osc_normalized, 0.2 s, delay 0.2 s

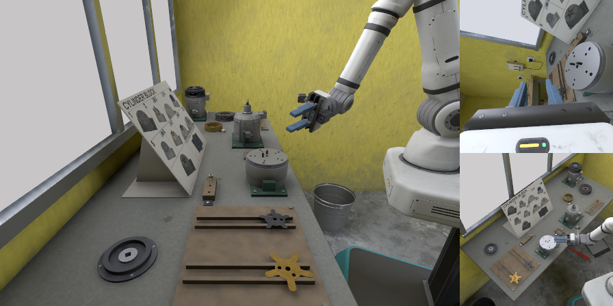R 453 279 185, 43 89 -12, 19 -23 -95, 38. Base. Camera 321 922 369, 42 -81 -40, -89 -45 -1

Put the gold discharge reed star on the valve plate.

[-0.111, 0.301, 0.037, -0.259, -0.104, 0.077, -0.44, 0.000, 0.000, 0.000]
